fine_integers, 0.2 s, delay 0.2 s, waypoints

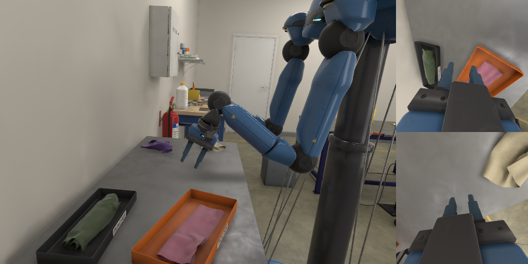R 433 -310 97, 4 -1 -100, -35 -94 -1, 30. L 494 195 161, 37 -2 -93, -93 5 -38, 40. Base. Camera 418 998 469, 7 -97 -24, -100 -8 5
43308,-30977,9745,-30886,5630,-642,3040,49350,19514,16131,-19631,20644,-4020,3999,0,0,0

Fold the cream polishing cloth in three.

43499,-33942,8658,-29993,9365,-238,3040,49326,19520,16136,-19662,20715,-4006,3999,-4,13,2
